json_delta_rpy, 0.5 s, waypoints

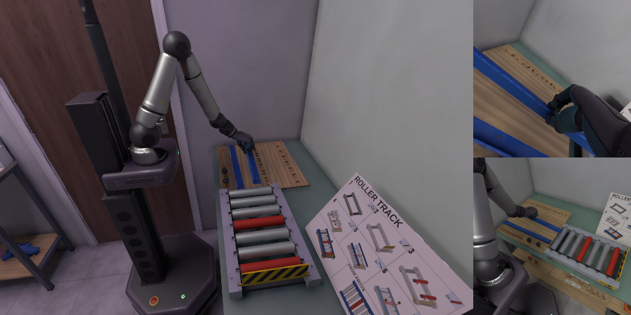R 489 149 134, 12 -2 -99, 99 0 12, 0, tips 15 41 124, 24 55 125, 7 54 126, -10 42 56, -22 42 51. Base. Camera 325 -833 745, 9 83 -55, 99 -13 -3

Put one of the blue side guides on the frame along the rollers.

{"arm": {"position": {"x": 42.2, "y": -197.4, "z": 10.8}, "rotation": {"roll": -3.9, "pitch": -2.6, "yaw": 1.3}, "thumb": {"thumb_x": 1.8, "thumb_y": 21.8, "thumb_z": -9.0}, "index": {"index_x": -2.4, "index_y": -11.3, "index_z": -4.8}, "middle": {"middle_x": -1.0, "middle_y": -13.0, "middle_z": -8.0}, "ring": {"ring_x": 0.0, "ring_y": 1.0, "ring_z": 0.0}, "little": {"little_x": 0.7, "little_y": -0.8, "little_z": 0.7}}, "base": {"forward": -0.1, "left": 0.1, "turn_left": 0.0}}
